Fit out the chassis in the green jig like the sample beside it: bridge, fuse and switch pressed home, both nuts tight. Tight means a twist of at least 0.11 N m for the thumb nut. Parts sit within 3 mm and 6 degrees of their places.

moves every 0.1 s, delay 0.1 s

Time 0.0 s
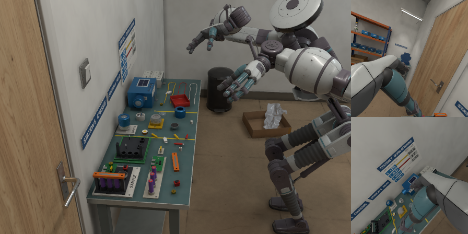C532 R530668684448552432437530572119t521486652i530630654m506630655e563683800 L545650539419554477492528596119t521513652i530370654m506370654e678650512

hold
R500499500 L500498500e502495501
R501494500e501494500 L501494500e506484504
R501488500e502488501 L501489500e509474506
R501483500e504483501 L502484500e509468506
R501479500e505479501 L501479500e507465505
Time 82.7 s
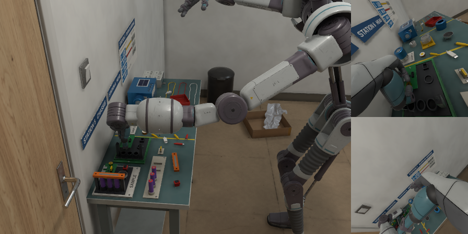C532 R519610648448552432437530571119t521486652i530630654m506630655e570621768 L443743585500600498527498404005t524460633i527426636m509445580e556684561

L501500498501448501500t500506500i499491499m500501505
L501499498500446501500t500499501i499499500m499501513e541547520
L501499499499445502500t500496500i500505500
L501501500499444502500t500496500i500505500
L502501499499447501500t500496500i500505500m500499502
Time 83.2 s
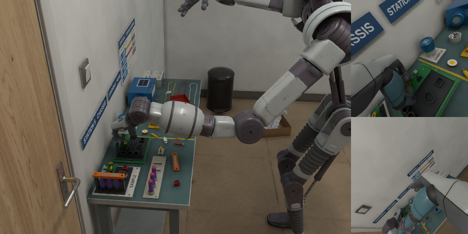C532 R519610648448552432437530571119t521486652i530630654m506630655e570620768 L444742584501600500591499459007t524462634i527423635m508446591e576709569

L501500500499452501500t500497500i499500500e510510515
L501499500499466501500t500497500i500499500e503501494
Lt500497500i500499500e500498484
L500501499499506501500t500500499i500503499
L499501499499526500500t501499498i501505498m500500497
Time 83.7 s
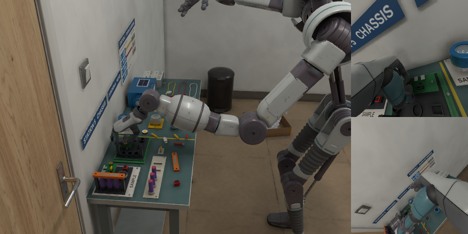C532 R519610648448552432437530571119t521486652i530630654m506630655e570620768 L444742584500600500597500525003t524458633i527425635m508446593e580714574

L498501500500540500500t500498499m500500496
L498501500501548500500m500500496
L498501501501551499500t500497499m500500497
L498502501501552499500i500504499m500500497
L499502501501552499500t501496499i501505499m500500496
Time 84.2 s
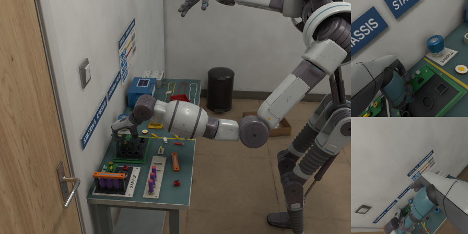C532 R520610648448552432437530571119t521486652i530630654m506630655e570621768 L444742584500600498592499462002t524458633i527427635m508445588e577707560

L499502501502552500500i501506498
L499502502502552499500t500495498m500500497
L500502501501546499500
L500502501501538499500t500494498i501507497m500499497
L500502501500531499500t500495498i501506497
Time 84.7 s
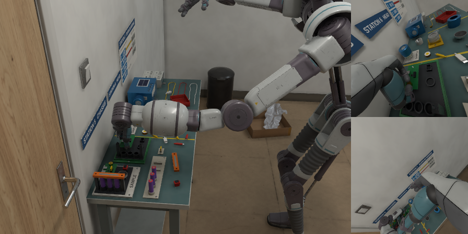C532 R520610648448552432437530572119t521486652i530630654m506630655e570621768 L443743585499600499530499405002t524458632i527427635m508445583e558685559

L500502501500519500500t500498499i500502499m501500500
L500502500500507500500t500501500i500500501m500501502
L500501499500491500500i500499500
L500499499500479500500t500502500i500499500
L501499499501470500500i500498500
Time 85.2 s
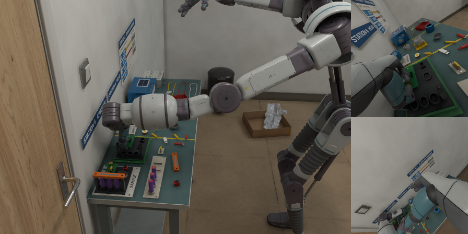C532 R519610648448552432437530571119t521486652i530630654m506630655e570621768 L443743586500600499507499400003t524459632i527426635m509445583e549674564

L500497501501462501500t501504500i500497500e540555491
L500498500501454501500t500506501i499492500m500500503e544561509
L500499500501448501500t500505501i499492500m500500506
L500499498500446501500t499501501i499499500m500500509e541548517
L501499499499446502500t500496500i501505500
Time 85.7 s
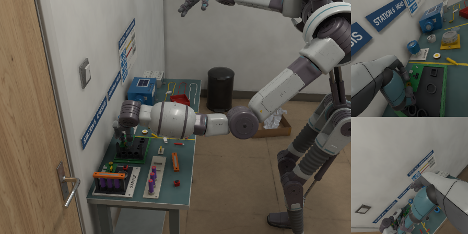C532 R519610648448552432437530571119t521486652i530630654m506630655e570621768 L444743585501600499569499427012t524465633i526418635m508446586e569701562

L501500500499446502500t500495500i501505500
L501501499499448502500t500496500i500505500
L501499500499452501500i500505500e510511518
L501499501499463501500i500505500e503502500
L500499499t500498500i501505500
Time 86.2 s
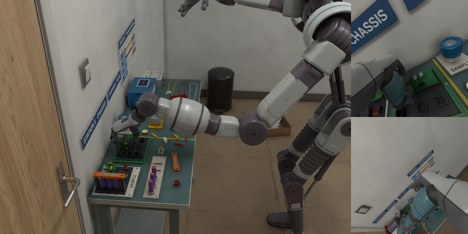C532 R520610648448552432437530571119t521486652i530630654m506630655e570621767 L444743584501600500600499501005t524460633i526424635m508446593e580714574

L500501499499502501500t500497500i500501500
L500501500499522500500t500501500e501498487
L499502500500537500500t500498498i500503498m500500499
L498502500501547500500t500498499i501505498m500500497
L498501500501551500500t500497499m500501496
